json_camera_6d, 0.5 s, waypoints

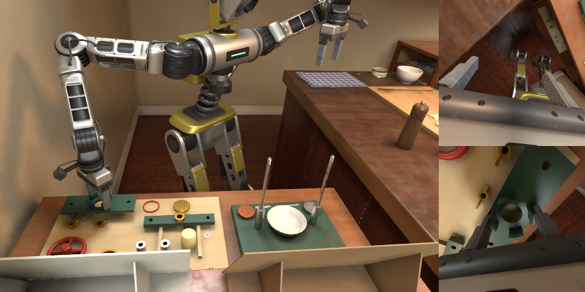R -365 162 909, -5 85 53, -78 -37 51, 69. L 390 -314 1079, -5 84 54, -69 36 -63, 110. Base. Camera 703, 5 -84 -54
{"right": {"position": [-0.365, 0.162, 0.909], "rotation": [-0.629, 0.388, -0.674, -0.776, -0.368, 0.513], "gripper": 0.069}, "left": {"position": [0.390, -0.314, 1.079], "rotation": [0.720, 0.401, -0.566, -0.692, 0.357, -0.627], "gripper": 0.110}, "base": [0.000, 0.000, 0.000]}

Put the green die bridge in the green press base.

{"right": {"position": [-0.209, 0.104, 0.822], "rotation": [-0.623, 0.389, -0.679, -0.781, -0.367, 0.506], "gripper": 0.061}, "left": {"position": [0.390, -0.315, 1.078], "rotation": [0.720, 0.401, -0.567, -0.693, 0.357, -0.627], "gripper": 0.110}, "base": [0.000, 0.000, 0.000]}
